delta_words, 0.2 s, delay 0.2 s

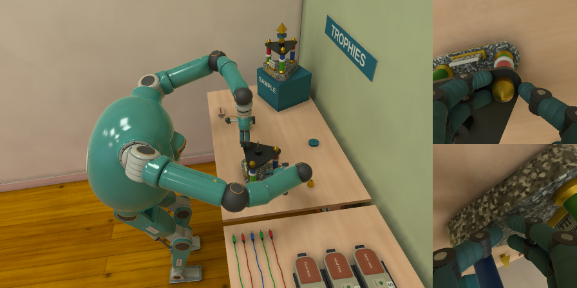R 127 997 879, -39 70 60, -92 -36 -17, 4, tips 0 -11 145, 12 10 147, -12 10 147. L 32 880 988, 1 100 0, 18 0 98, 27, tips 0 23 145, 12 -21 147, -12 -21 147. Base. Camera 1056, -8 66 74, 99 11 0

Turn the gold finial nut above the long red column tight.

R down 5 near 1 tipaway 0 open 9t500491503i500499500m500500500 L right 1 cw 1 close 12t500493500i500507500m500507500 B500500500
